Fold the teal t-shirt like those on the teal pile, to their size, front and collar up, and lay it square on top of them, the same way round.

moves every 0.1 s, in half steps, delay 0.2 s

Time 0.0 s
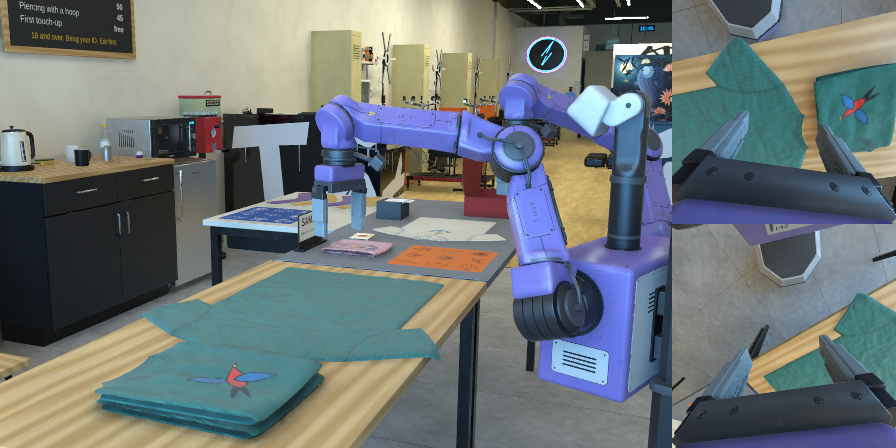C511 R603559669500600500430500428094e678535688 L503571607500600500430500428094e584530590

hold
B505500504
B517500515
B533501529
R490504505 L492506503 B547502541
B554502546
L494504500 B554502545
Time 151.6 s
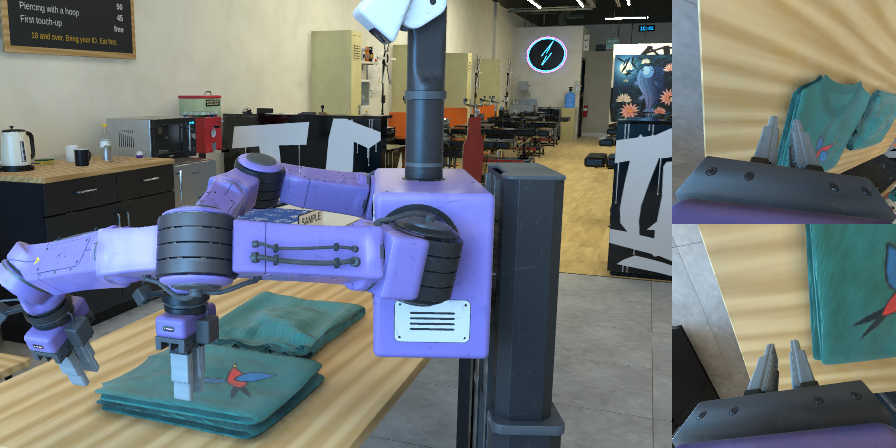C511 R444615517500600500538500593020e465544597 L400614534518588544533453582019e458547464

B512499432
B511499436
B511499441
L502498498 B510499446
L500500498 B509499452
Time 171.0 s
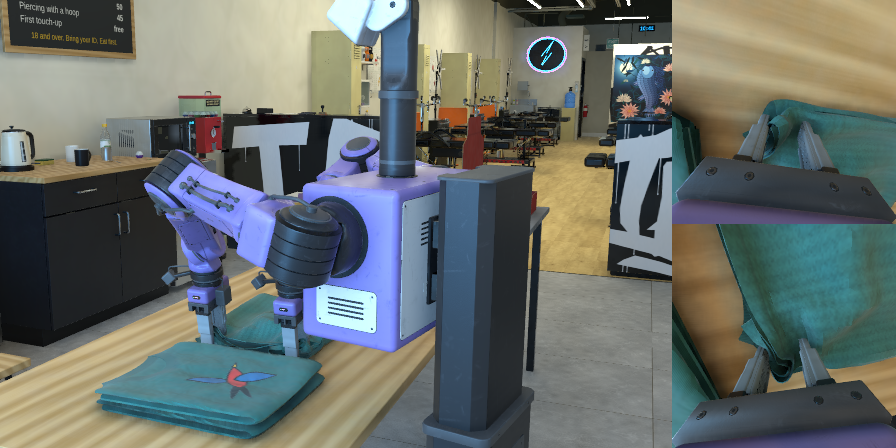C511 R481636615505599514538485591043e516541671 L435636636505599514538485591042e436540555

R503506508508502497500 L501506508508500497500
R503504508 L502508506508502497500
L502508506
R502506506502500498500 L502508504
hold
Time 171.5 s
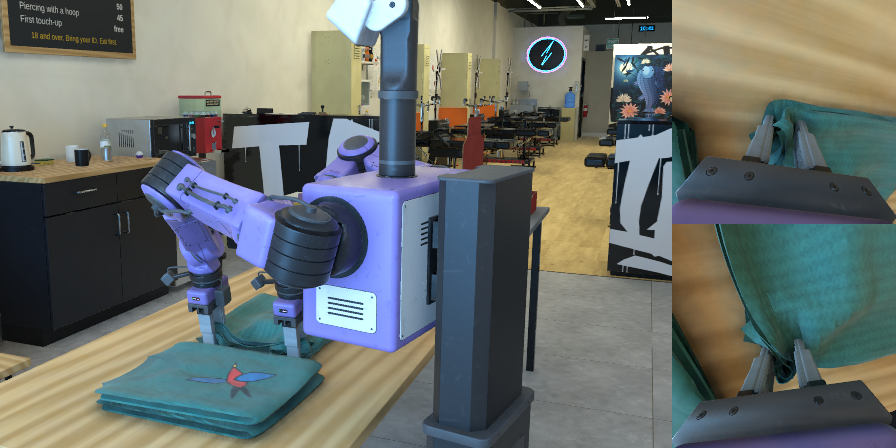C511 R482636616507598518538481591030e514541670 L435635636507598518537481591031e435540554

hold
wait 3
R500506504500500498493 L502508502500500500493
R502506506502500496500 L502510504502500498500
R501506508506500496500 L502508506506500498495
R503506508510500497495 L503508508508500497500
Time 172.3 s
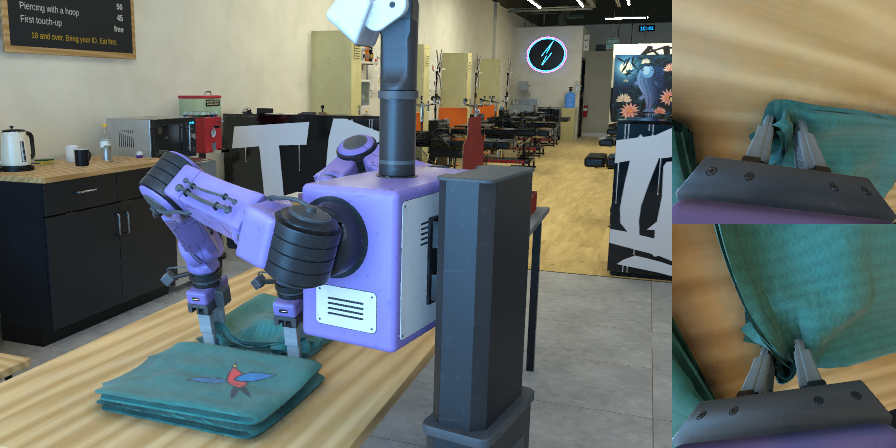C511 R482636616507598518538480591028e514540670 L435635637508598519538480590024e434540554

R503506510510500495500 L503508508508500497500
R503506508508500497500 L503508508506500496500
R501506508
hold
R502506506
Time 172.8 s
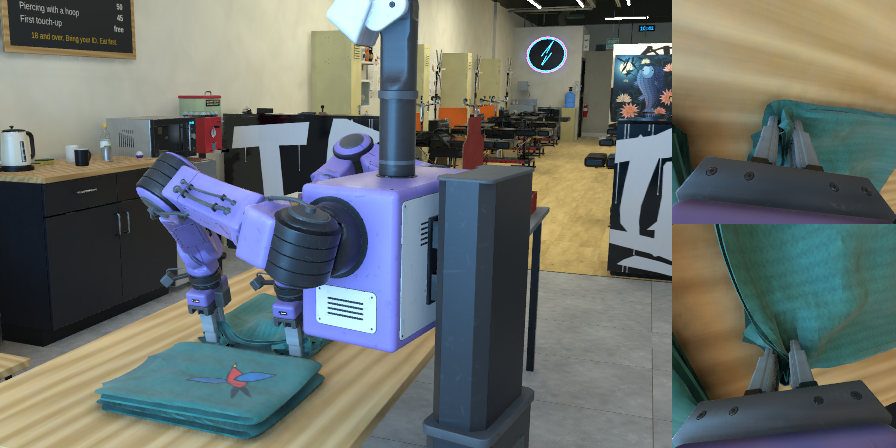C511 R482635617509597523537475589019e512539668 L435635638509597523537475589020e433541553

hold
L500508502
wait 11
R502506504502500498532 L500508502500500500532
R502504504 L500506502
R500504502500500498500 L500504500500500500500
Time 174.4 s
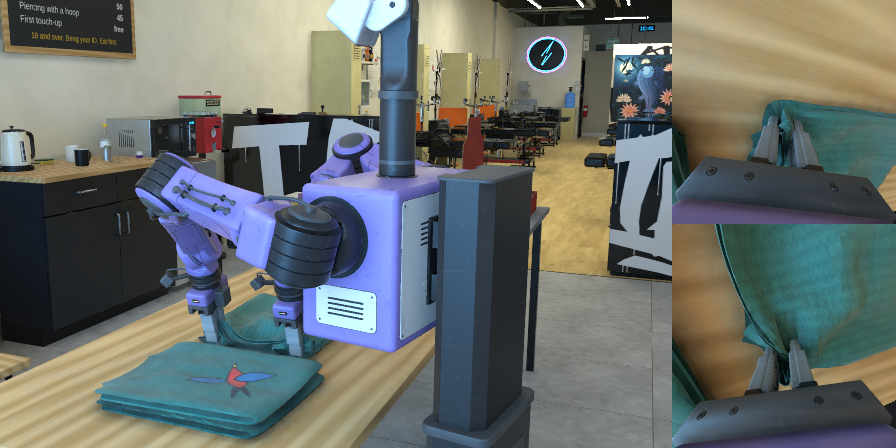C511 R482635617509597524537474589019e512539668 L436635638510597524537474589019e433541552

R498508500498500498500 L498510498498500500500
R500508500496500500500 L498512498496500502500
R500508500492500501500 L498514498492500503500
R500510502490500503500 L498514500488500505500
R500508502488500503500 L498512500488500505500
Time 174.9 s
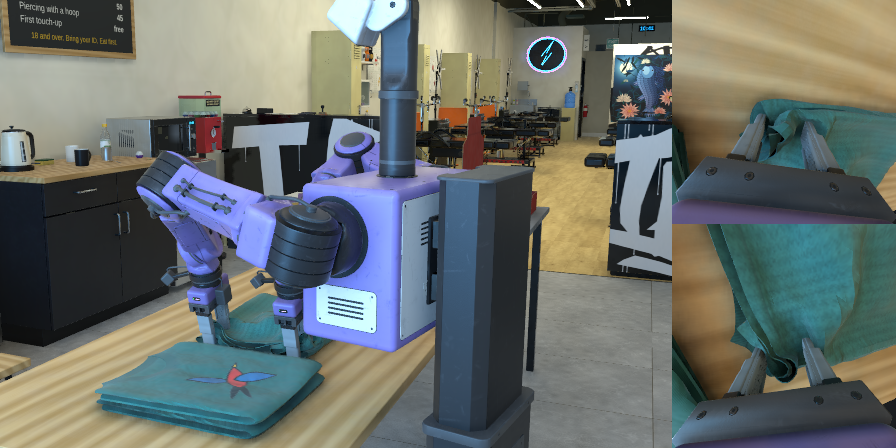C511 R482634618509597523537475589051e513539668 L436634638509597523537475589051e433540553

R500508500490500503500 L498512498488500505500
R500506500492500501500 L498510498
hold
hold
R500506500500500500500
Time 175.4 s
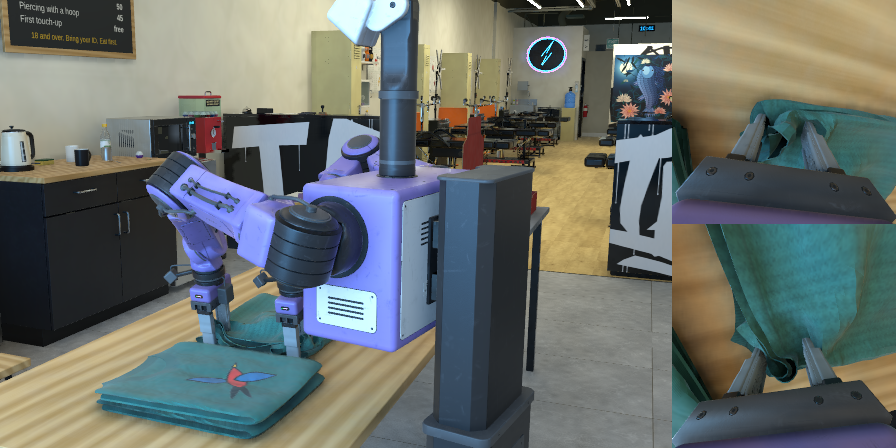C511 R482635618507598516538483591051e517540672 L436635638506599516538483591051e436541556

hold
hold
L498510500
hold
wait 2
R500508502496500500500 L500510500496500502500
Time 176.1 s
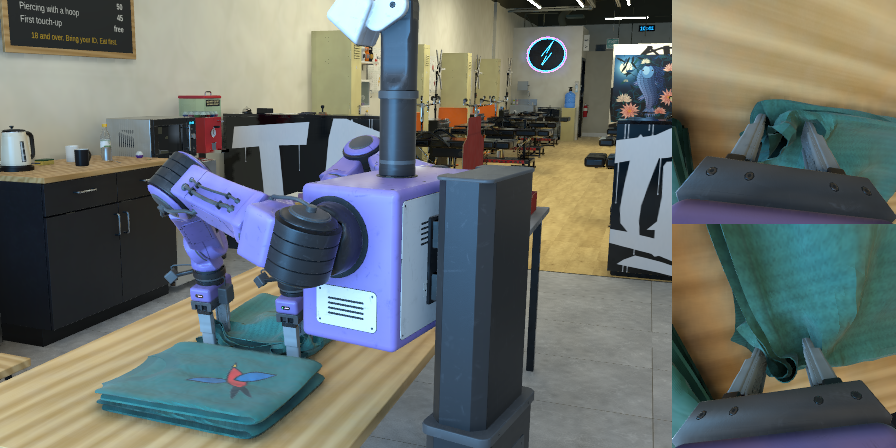C511 R483635618506599515538484591051e518541672 L436635638506599515538484591051e437541557

R500510502490500503500 L500512500490500503500
R500508502488500503500 L500512500488500505500
hold
hold
hold
R500506500
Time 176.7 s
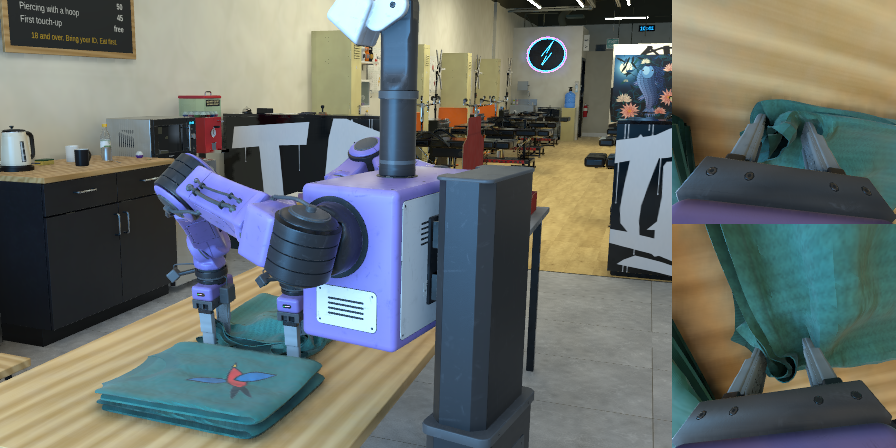C511 R483636618504599510539489592051e521542675 L436636639504599510538490592051e439542559

hold
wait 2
R500508502502500500500 L498510500502502498500
hold
R500508502502500498500
L500512500
